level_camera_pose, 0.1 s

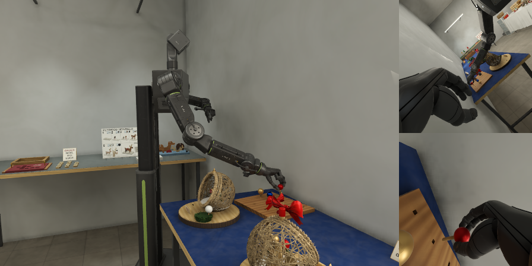R 384 398 1320, 49 82 -30, 80 -28 52, 23, tips 13 21 105, 20 57 105, 6 57 105, -8 36 47, -18 35 43. L 68 107 1968, 10 91 -41, -23 42 88, 22, tips 12 -22 104, 20 -56 106, 5 -57 105, -8 -34 56, -18 -33 50. Base. Camera 473, 0 10 100, 100 2 0
R596600580549582470580472552023t500500500i500500500m500500500r500500500l500500500 L517527742510591459477542588022t500500500i500500500m500500500r500500500l500500500 B500500500

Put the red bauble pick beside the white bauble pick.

R595598580550581469580471552008t501512497i499495499m500494498r499500500 Li500499500r500500499
